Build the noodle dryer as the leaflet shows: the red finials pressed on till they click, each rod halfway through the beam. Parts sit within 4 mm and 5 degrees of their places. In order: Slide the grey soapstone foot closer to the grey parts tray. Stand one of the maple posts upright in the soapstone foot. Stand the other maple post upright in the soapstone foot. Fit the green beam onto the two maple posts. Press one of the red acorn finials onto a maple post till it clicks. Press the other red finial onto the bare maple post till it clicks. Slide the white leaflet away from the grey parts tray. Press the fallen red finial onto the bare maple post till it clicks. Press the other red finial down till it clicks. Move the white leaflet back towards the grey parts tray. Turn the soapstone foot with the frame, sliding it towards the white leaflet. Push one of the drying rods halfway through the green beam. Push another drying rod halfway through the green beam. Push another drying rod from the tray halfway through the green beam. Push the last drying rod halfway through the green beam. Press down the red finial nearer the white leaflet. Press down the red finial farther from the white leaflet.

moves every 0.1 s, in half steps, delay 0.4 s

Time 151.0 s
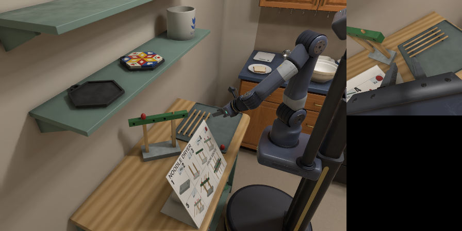C536 R552690515442564550566501575037e643594506

R523584507498504497500
R519584507498506497500
R513582506
R510580505499504498500
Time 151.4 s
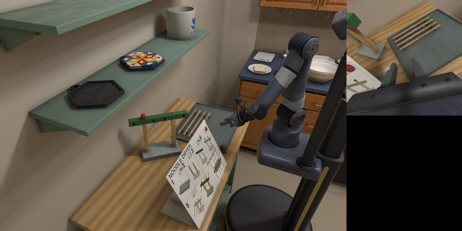C536 R563710517446566552570501572037e629595500

R507564503
R504548502
R502526503
R502508503500502500500
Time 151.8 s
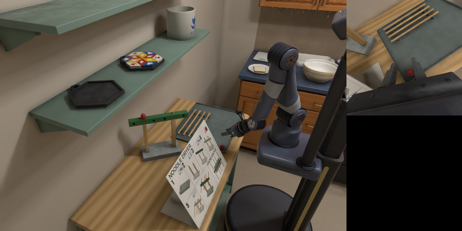C536 R566729518449568553572500570037e604605491

hold
hold
hold
hold
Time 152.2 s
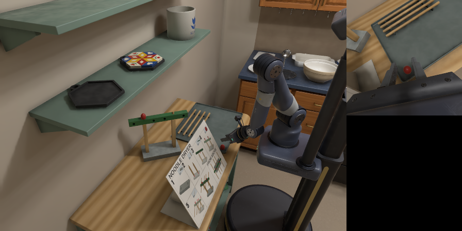C536 R566736518449568553572500569037e595611487

hold
R498500501
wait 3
R499514503
R497530502
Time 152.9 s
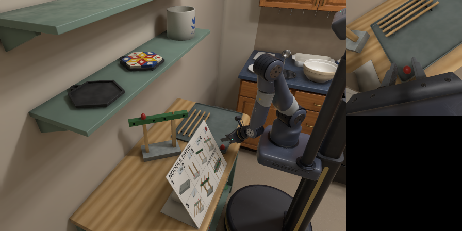C536 R566736518449568553573500569037e595611487

R495542503497500499500
R495548503
R496544505
R498540504
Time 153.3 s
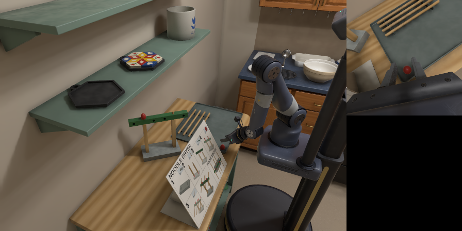C536 R565739518449568553573500569037e591615486

R499530503
R499522503
hold
hold
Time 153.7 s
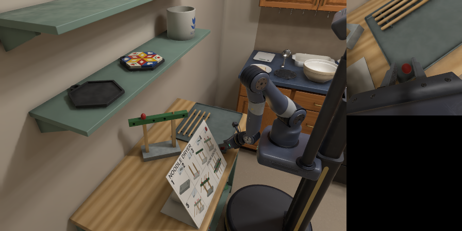C536 R564748519450568553573500569037e583623484

R503500501
R503500501500500500478
hold
hold
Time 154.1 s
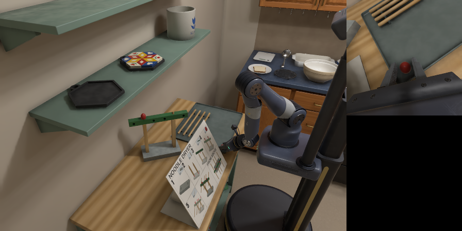C536 R563752519450568553573501569037e578629483

hold
hold
hold
R501490502
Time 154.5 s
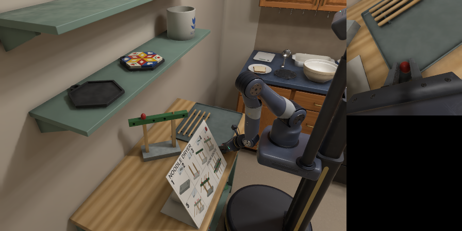C536 R564752519450568553573501569026e578629483

R501472502
R502460503
R501456502
R501464502
hold
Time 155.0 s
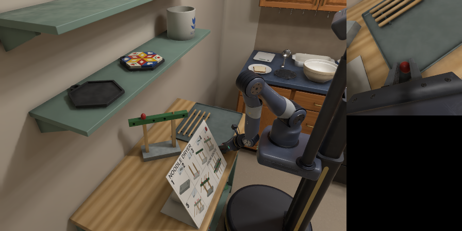C536 R564750519450568553573500569026e578628483

hold
hold
hold
R497476499500498500500
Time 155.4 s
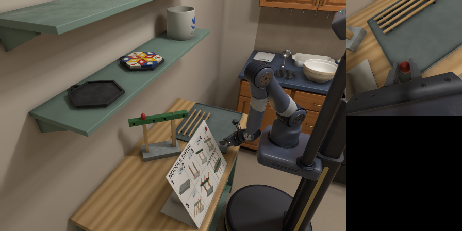C536 R564742519450568553573501569026e587618486

R494450499500496500500
R490426499500494500500
R486416499500494500500
R483414499500494500500
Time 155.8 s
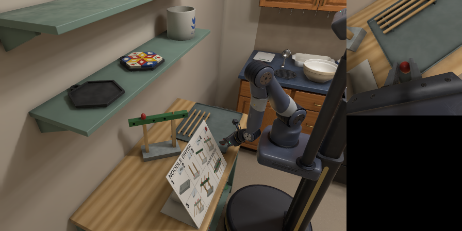C536 R563742519450568553572500569026e587618487

R478414499501492502500
R474418500501492502500
R468420498501492502500
R461422498500492500500
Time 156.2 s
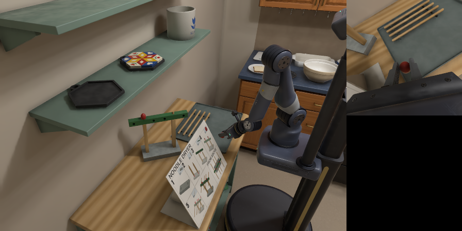C536 R560723519447568550569500572026e611601496

R455420499500492500500
R444420501501490502500
R436422502501490502500
R426428501501488502500
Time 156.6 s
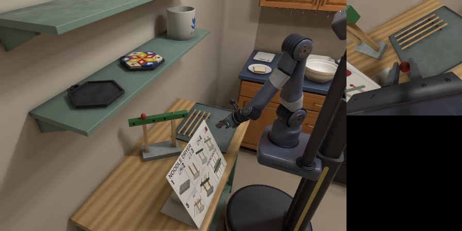C536 R553705518444568547565500576026e631595503

R417434502501488502500
R408444503501488502500
R402452504501488502500
R397462504501490502500
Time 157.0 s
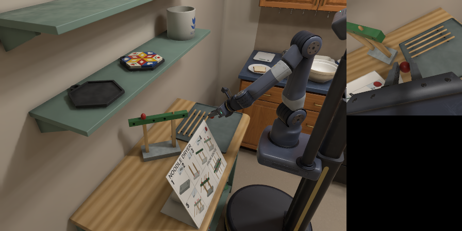C536 R540689518440568543559501581026e638594505

R396472503501490502500
R394482504501490502500
R400490505501490502500
R416504505501492502500
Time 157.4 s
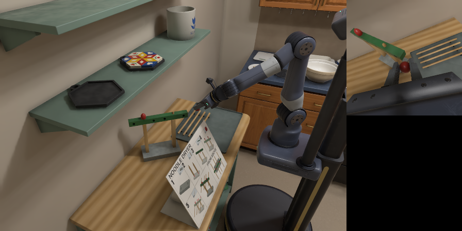C536 R521679518437567539553500585026e631595505

R437516504501494502500
R464522503
R485522502
R497512502
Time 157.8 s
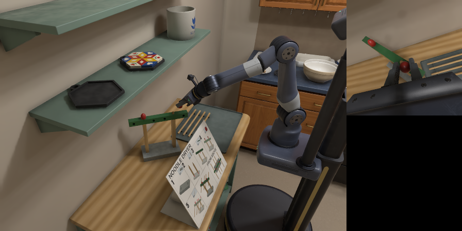C536 R499676519434567535547500588026e615599505

R501504502
hold
hold
hold
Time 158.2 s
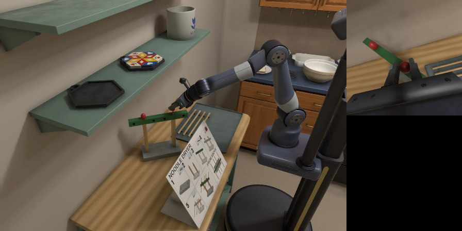C536 R491680519433566534545500589026e606603505

hold
hold
R504498500
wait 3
R502502503499498498500
R500506504498498497500
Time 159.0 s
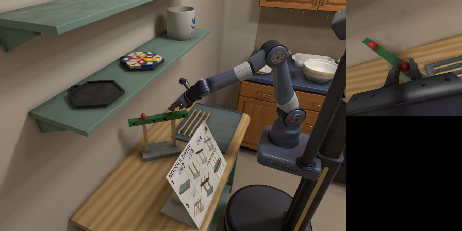C536 R491681519433566534545500589026e605603504

R500512504
R501514502499500498500
R503516501
R503516501
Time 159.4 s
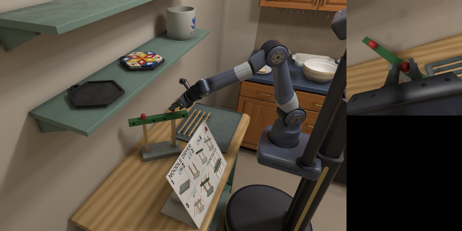C536 R491681519434567533544500590026e605603505

R503516501
R501514502
R501514502
R503518501
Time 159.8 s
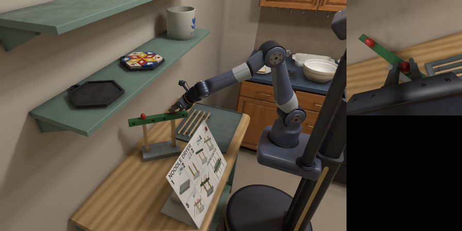C536 R491685520435568533544500590026e604604505

hold
R502516503
R502508503
R502502503
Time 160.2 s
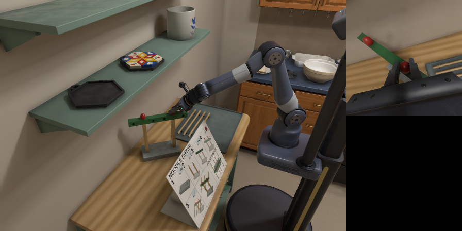C536 R491686520434567533544500590026e603604505

R501496502
R501490502
hold
hold
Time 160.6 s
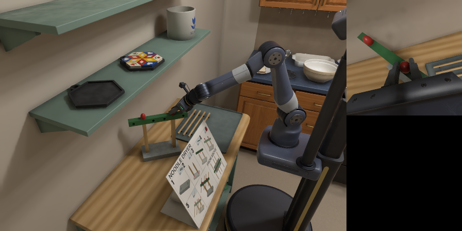C536 R491687520434568532544500590026e603604505

hold
R504504502
R504512502500500500520
hold
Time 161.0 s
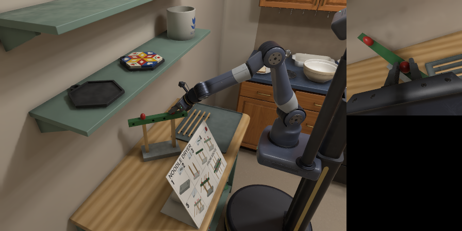C536 R491686520435568532544500590026e603604505

R503502501
hold
R503498501
R506484499
R512468497
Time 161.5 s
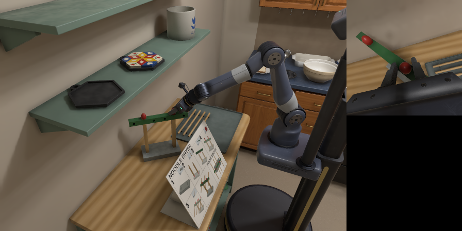C536 R491688520435568532544500590045e602605505

R526462496501496502500
R536464497504492502500
R551478499508484502500
R554496504511478503500
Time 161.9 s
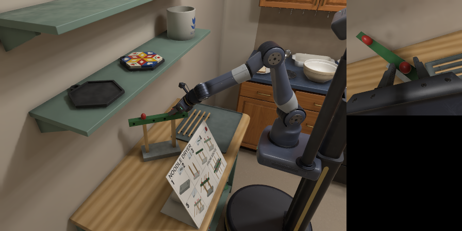C536 R491685519435568532544500590046e604603505

R532508522511478507500
R509516537511478510500
R500524538510476508500
R505528532509474504500
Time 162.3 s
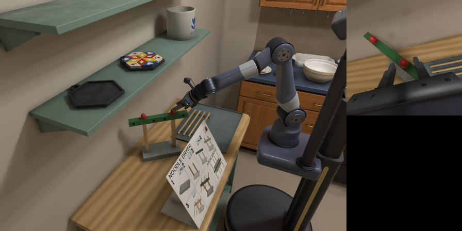C536 R499680519432567530538497592046e613600505

R515532524507474503500
R520534518504472502500
R528538511502472499500
R538552505501472494500
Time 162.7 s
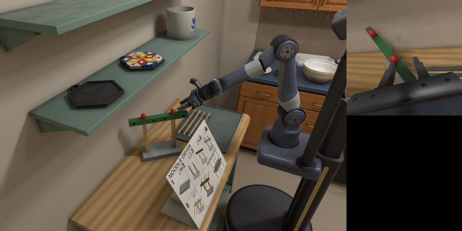C536 R502683525423560523522491597046e616599508

R546568498500470488500
R553586495498468482461
R492502502500502500500
R478496502503504501504
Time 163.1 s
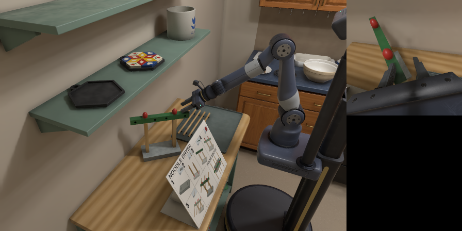C536 R506688528418557508501488599045e616599513

hold
hold
hold
R501506502
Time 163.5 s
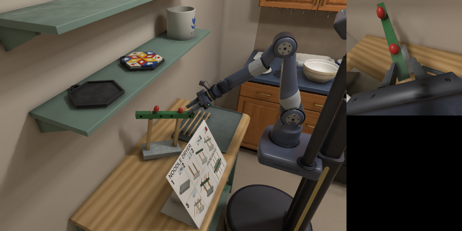C536 R513690527418556492486493599032e618598515

hold
R501502502
hold
R500500500
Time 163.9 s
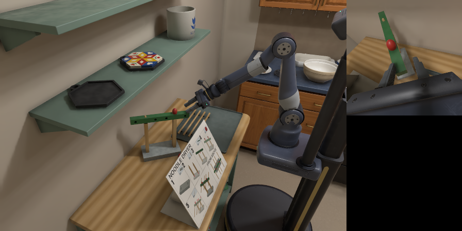C536 R511689528417555494487493599045e618598515

hold
hold
hold
hold
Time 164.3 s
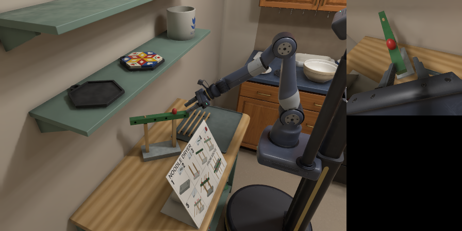C536 R511689528417556494487492599045e619598515

hold
hold
hold
hold
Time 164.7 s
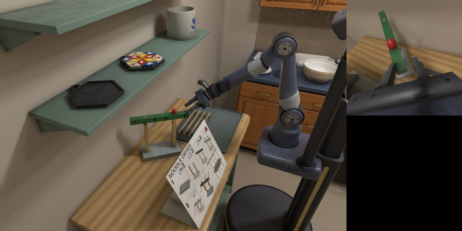C536 R511689527417556494487492599045e619598515

hold
hold
R499486503
R498472501
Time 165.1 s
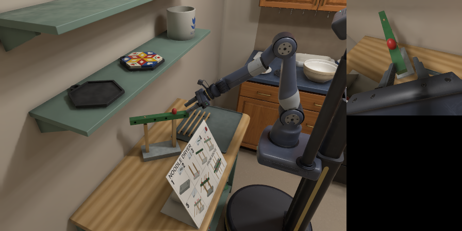C536 R511689527417556494487492599045e619598515

R500460496499500498500
R499456487498496497500
R497466472498488492500
R496480455495482489481
